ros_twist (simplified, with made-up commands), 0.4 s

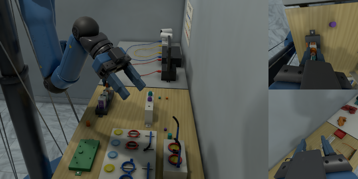R 353 -572 445, 49 -65 -58, -80 -60 0, 54. L 332 136 89, 0 0 -100, 85 -53 0, 23. Base. Camera 250 -1130 766, 17 85 -49, 98 -19 0

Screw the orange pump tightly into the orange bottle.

right_twist: {linear: {x: 0.000, y: 0.000, z: 0.000}, angular: {x: 0.00, y: 0.00, z: 0.00}}
right_gripper: {position: 0.054}
left_twist: {linear: {x: 0.000, y: 0.002, z: -0.001}, angular: {x: 0.00, y: 0.01, z: -2.08}}
left_gripper: {position: 0.014}
cmd_vel: {linear: {x: 0.000, y: 0.000}, angular: {z: 0.000}}
